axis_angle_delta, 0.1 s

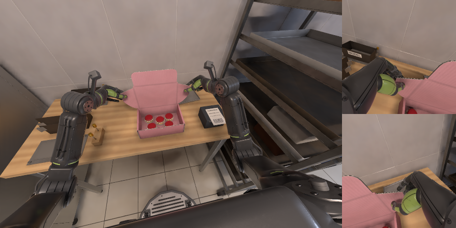R 581 -194 192, 37 68 -63, 88 -47 1, 20, tips 15 21 124, 15 69 126, 6 44 74, -10 40 66, -21 39 59. L 585 135 188, 35 -68 -64, -89 -46 0, 6, tips 15 -35 125, 21 -55 126, 4 -57 125, -13 -56 122, -28 -55 109. Base. Head -11 49. Camera 100 -14 555, 65 -12 -75, -19 -98 0

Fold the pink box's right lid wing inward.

right position: 0.0 -0.1 0.0; gripper: 1.4; thumb: 0.0 0.3 0.0; index: 0.0 -0.6 0.0; middle: 0.0 0.0 0.0; ring: 0.0 0.0 0.0; little: 0.0 0.0 -0.1
left position: 0.0 -0.1 0.0; rotation: -0.78 0.57 -0.28 0.1; gripper: 0.3; thumb: 0.0 -0.3 -0.1; index: 0.0 0.4 0.0; middle: 0.0 0.0 0.0; ring: 0.0 -0.1 -0.1; little: 0.0 0.1 0.0
base: 0.0 0.0 0.0
head: 0.1 -0.1
